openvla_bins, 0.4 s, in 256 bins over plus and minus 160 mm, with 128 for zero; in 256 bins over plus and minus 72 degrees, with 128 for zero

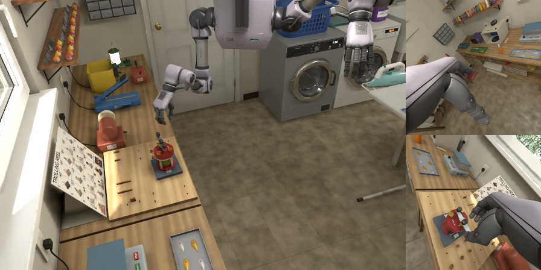R -171 -73 1577, 7 81 59, -60 50 -63, 33, tips 15 23 124, 23 71 125, 5 71 125, -11 40 66, -27 38 59. L 480 -228 1092, 7 81 59, 24 -59 77, 96, tips 15 12 123, 26 -105 124, 5 -106 125, -16 -106 122, -40 -102 103. Base. Camera 1127, -7 -81 -59

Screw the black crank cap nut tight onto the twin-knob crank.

131 125 128 128 125 126 89 128 128 128 128 128 128 128 128 128 128 128 128 128 128 128 128 128 128 128 128 128 255 128 128 128 128 128 128 128 128 128 128 128 128 128 128 128 128 128 128
